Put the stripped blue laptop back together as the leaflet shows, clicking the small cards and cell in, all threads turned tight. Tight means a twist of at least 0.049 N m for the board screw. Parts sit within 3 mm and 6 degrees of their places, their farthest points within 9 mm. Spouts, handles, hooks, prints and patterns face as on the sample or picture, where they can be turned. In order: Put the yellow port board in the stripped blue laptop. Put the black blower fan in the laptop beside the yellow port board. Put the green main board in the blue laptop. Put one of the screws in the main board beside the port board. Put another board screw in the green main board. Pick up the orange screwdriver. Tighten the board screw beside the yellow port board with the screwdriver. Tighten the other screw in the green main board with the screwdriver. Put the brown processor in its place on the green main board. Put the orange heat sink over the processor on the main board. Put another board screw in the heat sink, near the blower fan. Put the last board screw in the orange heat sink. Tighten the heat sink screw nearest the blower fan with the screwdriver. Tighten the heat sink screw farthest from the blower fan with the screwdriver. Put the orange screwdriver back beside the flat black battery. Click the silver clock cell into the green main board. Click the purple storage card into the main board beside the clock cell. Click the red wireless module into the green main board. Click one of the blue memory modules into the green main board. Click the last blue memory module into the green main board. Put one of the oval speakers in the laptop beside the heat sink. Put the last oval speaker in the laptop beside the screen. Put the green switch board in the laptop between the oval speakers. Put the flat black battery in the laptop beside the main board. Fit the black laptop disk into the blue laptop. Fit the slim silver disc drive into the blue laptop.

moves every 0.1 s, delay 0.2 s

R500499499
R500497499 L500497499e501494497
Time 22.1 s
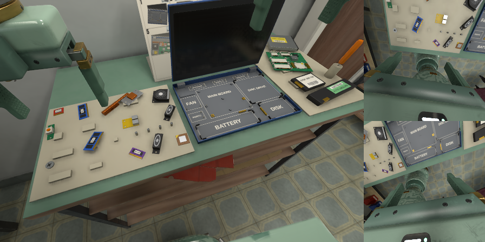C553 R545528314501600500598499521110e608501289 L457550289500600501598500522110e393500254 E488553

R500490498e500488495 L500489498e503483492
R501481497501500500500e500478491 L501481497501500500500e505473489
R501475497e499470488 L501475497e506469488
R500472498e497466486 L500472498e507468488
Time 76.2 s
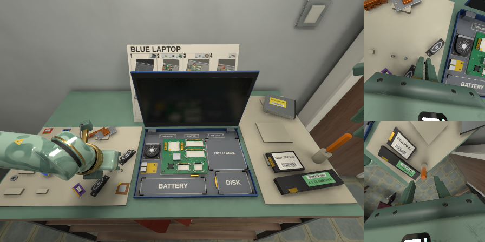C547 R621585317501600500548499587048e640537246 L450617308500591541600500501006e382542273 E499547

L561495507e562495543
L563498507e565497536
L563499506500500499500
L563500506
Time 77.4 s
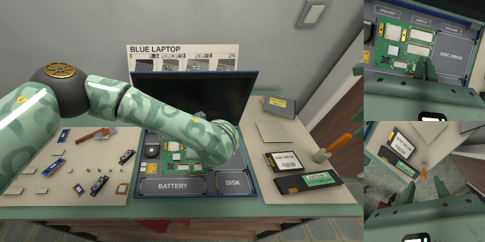C547 R621585317501600500548499587048e639537246 L521619316499592540600500502006e452544302 E499547

L499503500
hold
hold
hold
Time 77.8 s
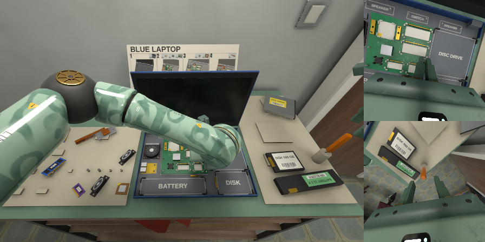C547 R621585317501600500548499587048e639537246 L522622316500591541600499502006e455547301 E499547

L500500500
L500501500500499500500
L500503500
L500504500
L500504500
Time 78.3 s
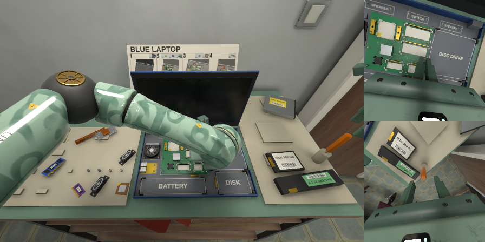C547 R621585317501600500548499587048e640537246 L522623316500591541600499502006e455547301 E499547

L500505500
L500504499
L500502500
hold
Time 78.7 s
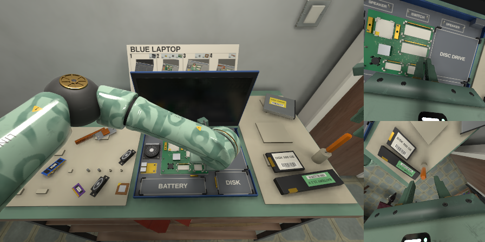C547 R621585317501600500548499587048e640537246 L522625316500591540600499503007e455549301 E499547

hold
hold
L500500500500500500506
hold
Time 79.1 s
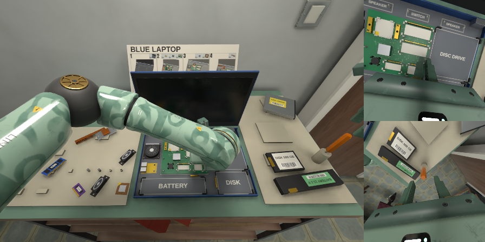C547 R621585317501600500548499587048e640537246 L522625316500591541600499503006e456549301 E499547

L500499500
hold
hold
hold
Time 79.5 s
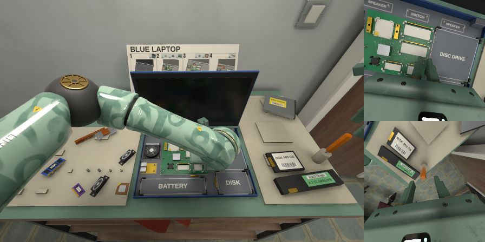C547 R621585317501600500548499587048e639537246 L522625316499591541600499503012e456549301 E499547

R500502500 L500497499
R500505500 L499494499
R499510499 L498490499
R499514499 L496485499
R500517500 L488478497499500500500
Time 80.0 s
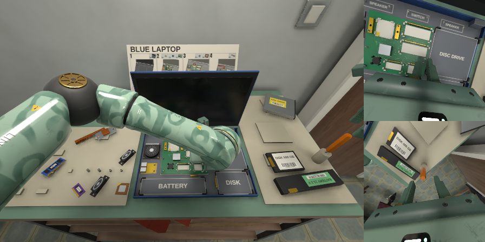C547 R621586317501600500548499587048e639537246 L522623316500591541600499503012e455548301 E499547

R500518500 L478474494498500500500
R499517500 L465475491497500500500
R499517499 L455478488495501500535
R500516500 L448487486493501501500
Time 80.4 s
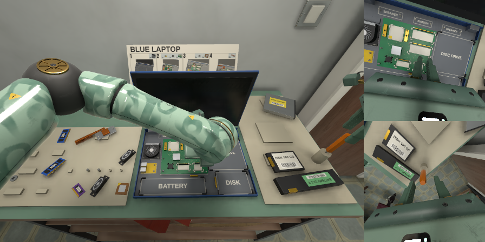C547 R621593317501600500548500587048e639538246 L517615315500592540600499502012e449541302 E499547

R500515500 L443495485492501501500
R500512500 L441499484491501501500
R499507500 L441500484491501501500
L442500484491501501500e440504476
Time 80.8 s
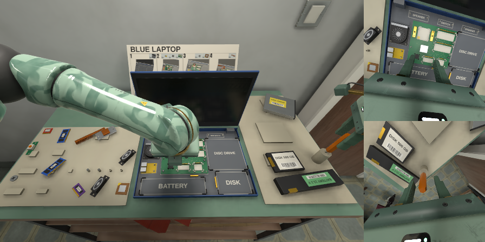C547 R621601317501600500548500588048e639540246 L496609309501595532600499501047e427535300 E499547

R500501499 L442500483491500501500
L442501484492500501500
L441501484492501501500
L441501483491501501500
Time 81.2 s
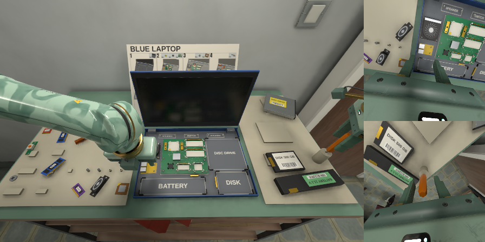C547 R621603317501600500548499588048e640540246 L471608302501598519600499500047e401535290 E499547

L442501483491501501500
L444503484492501500500
L448506486494501500500
L460506489496501501500
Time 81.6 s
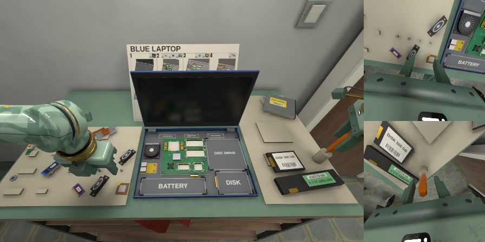C547 R621603317501600500548499588048e640540246 L446608295501600508600499498047e379537269 E499547

R500499500 L474505492497500501500
L488503496
L496501499
hold
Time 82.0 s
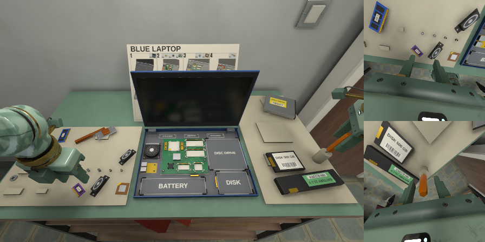C547 R621603317501600500548499588048e640540246 L429611291501600501600499497047e370540251 E499547

hold
R500502499500500500493
R500505499500502500500
R500509498500503500493e500498502
R500511498500504500500
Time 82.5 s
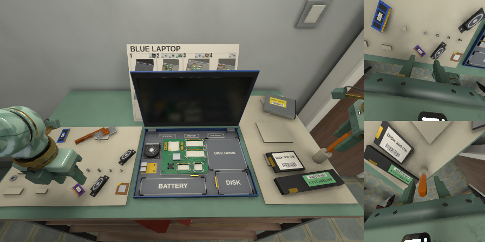C547 R621603317501600500548499588044e640540246 L428611290501600501600499497047e369540250 E499547

R500509498500504500493
R500507498
R500503499500501500500
hold
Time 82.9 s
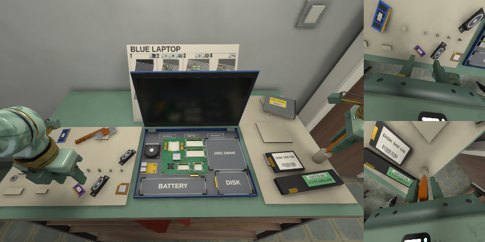C547 R621607317501600500553499585030e640540247 L428611291501600501600499497047e369540251 E499547

hold
R500500500500500500493
hold
R500499500500500500493
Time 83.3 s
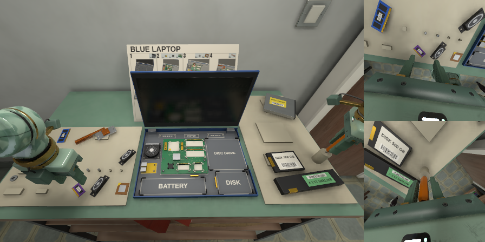C547 R621608316501600500554499584030e640540247 L428611291501600501600499497047e369540251 E499547

hold
R499499500500500500494
hold
R500500499500500500494
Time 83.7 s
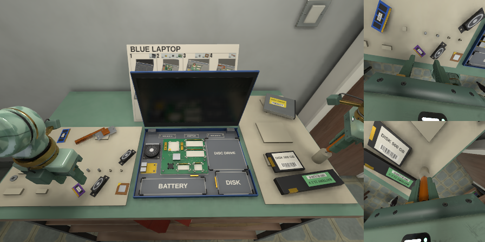C547 R621608316501600500554500584017e640540247 L428611290501600501600499497047e369540251 E499547

hold
hold
hold
R500494500
R500488500
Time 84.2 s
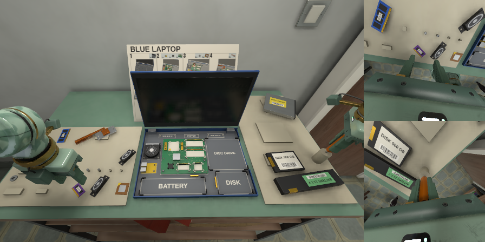C547 R621608316502600500554499584016e640540247 L428611291501600501600499497047e369540251 E499547

R499480499
R499474499
R500471499
R500471499
